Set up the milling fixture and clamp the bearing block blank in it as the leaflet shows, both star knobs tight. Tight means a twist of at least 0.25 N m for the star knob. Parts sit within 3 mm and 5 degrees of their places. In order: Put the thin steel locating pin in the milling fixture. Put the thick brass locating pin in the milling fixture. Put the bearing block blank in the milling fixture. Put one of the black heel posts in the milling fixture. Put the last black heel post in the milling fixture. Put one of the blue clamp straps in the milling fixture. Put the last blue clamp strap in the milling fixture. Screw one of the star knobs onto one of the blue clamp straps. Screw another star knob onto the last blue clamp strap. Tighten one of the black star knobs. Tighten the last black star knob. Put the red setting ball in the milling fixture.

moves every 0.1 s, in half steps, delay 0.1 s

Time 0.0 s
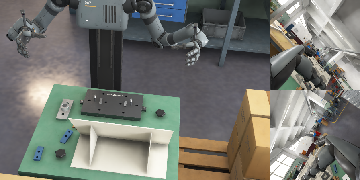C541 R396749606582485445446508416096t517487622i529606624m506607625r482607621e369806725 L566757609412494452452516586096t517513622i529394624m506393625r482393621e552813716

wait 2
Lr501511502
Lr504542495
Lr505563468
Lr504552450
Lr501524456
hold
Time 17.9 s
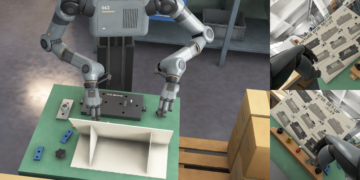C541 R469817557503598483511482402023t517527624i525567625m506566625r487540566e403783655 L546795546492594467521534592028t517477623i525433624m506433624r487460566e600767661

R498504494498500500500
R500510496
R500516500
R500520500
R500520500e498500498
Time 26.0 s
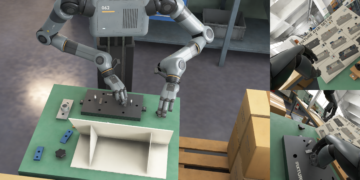C541 R497824595513598484558480421023t517527624i525567625m506567625r487540567e397777664 L546795546492594467521534592032t517477624i526429625m506429625r487460567e600767661

R500458458492504494500
R501472430484506490500
R503486414482510488500
R503496408486512492500e522522464
R505500406498514498500e529528440
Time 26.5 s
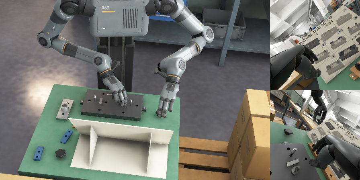C541 R497816580519595473551467421027t517525624i525569625m506569625r487540567e399779660 L545795546492594467521534592032t517477624i526429625m506429625r487460567e600767661

R505502404508514504500e537528422
R505506404514512508500e539524410
R505514416516510510500
R503526442516506508500
R502536470510504506500
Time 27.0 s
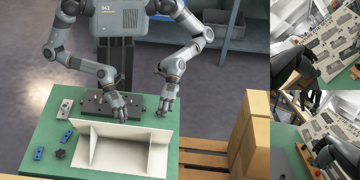C541 R498818556511598481544478413027t517525624i525569625m506569625r487540567e408786640 L546795545492594467521534592032t517477624i526429625m506429625r487460567e600767661

R498540488504502504500
R498532498
R500518502
hold
hold
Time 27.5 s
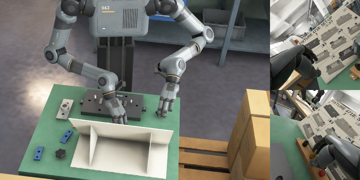C541 R498826554509598484544482412027t517525624i525569625m506569625r487540567e411787637 L545795546492594467521534592032t517477624i526429625m506429625r487460567e600767661

hold
Rt500506500i499494500m500495500
Ri499493500
Rt500506500i499493500m500495500
Rt500505500i499493499m500495500
Rt500505500i499493499m500495500
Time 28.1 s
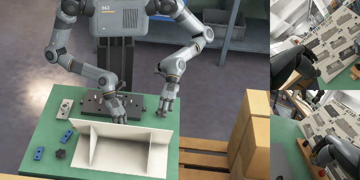C541 R498826554509598484544482412015t517531624i525562625m506564625r487540567e411787637 L546795546492594467521534592032t517477624i526429625m506429625r487460567e600767661

Rt500505500i499493500m500495500
Rt500500499i500499500m500494500
Rt501506498i500497498m500498498
Rt502512496i500495497m500496497r500500497
Rt502514496i500494498m500496497
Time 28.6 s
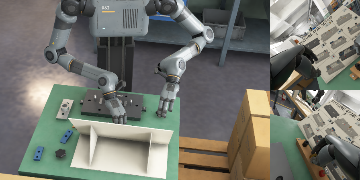C541 R498826554509598484544482412009t517533624i524557625m506559625r487540567e411787637 L546795546492594467521534592032t517477624i526429625m506429625r487460567e600767661

Rt501512496i500495498r500500497
Rt501511497r500500497
Ri500494498r500500497
Rr500500497
hold
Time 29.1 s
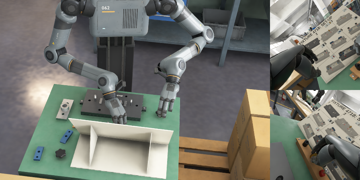C541 R498826554509598484544482412007t517535623i524558624m506559624r487540561e411787637 L546795546492594467521534592032t517477624i526429625m506429625r487460567e600767661

R500490500r500500497
R500468498
R494452510
R482452540500504500500r500501499
R469464570500508500500e471492556
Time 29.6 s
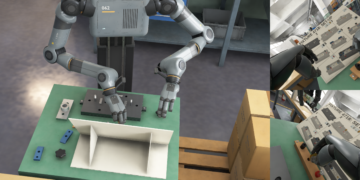C541 R498819555509598484543482412007t517535623i524557625m506560624r487540558e410786637 L546795545492594467521534592032t517477624i526429625m506429625r487460567e600767661

R461480588500510502500t502513496i499493498m500494498r500501499e463484576
R459492596500510502500t502515495i499492497r500501499e463476588
R457500598500510502500m500493497r500501499e463468596
R457506598500510502500r500502499e461460598
R457510598500510500500
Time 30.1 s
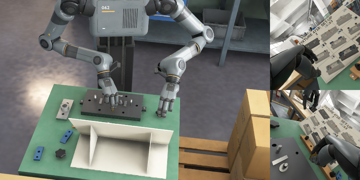C541 R487815579506598483535482408007t517535623i524557624m506559624r487542557e401781657 L545795546492594467521534592032t517477624i526429625m506429625r487460567e600767661

R461514590500508500500
R469522568500508502500
R481522544500508502500
R492514520
hold
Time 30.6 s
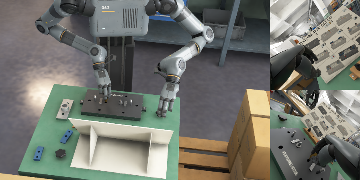C541 R479820597504598482528482406007t517535623i524557624m506559624r486543556e395769677 L545795546492594467521534592032t517477624i526429625m506429625r487460567e600767661

hold
hold
R500502500504500502500
R502504500508500502500
R502506500
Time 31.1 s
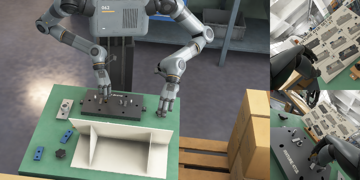C541 R478821597504599484528484405007t517535623i524557624m506559624r486543556e395769678 L545795546492594467521534592032t517477624i526429625m506429625r487460567e600767661

R500508500
R500508500
R500506500
R500506500
R500506500
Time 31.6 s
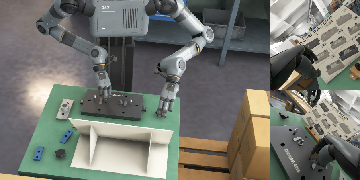C541 R479823597503599486528485405007t517535623i524557624m506559624r486543556e395770677 L545795546492594467521534592032t517477624i526429625m506429625r487460567e600767661

R500506500
R500508500
R500510500
R500510500
R500506500
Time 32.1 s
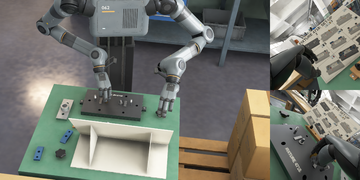C541 R479825597503599486528485405007t517535623i524557624m506559624r486543556e396770677 L545795546492594467521534592032t517477624i526429625m506429625r487460567e600767661

hold
hold
Rt501508498i500496499m500497499
Rt500499500i500499500m500499500
Ri500501500m500501500
Rt500498500i500501500m500502500
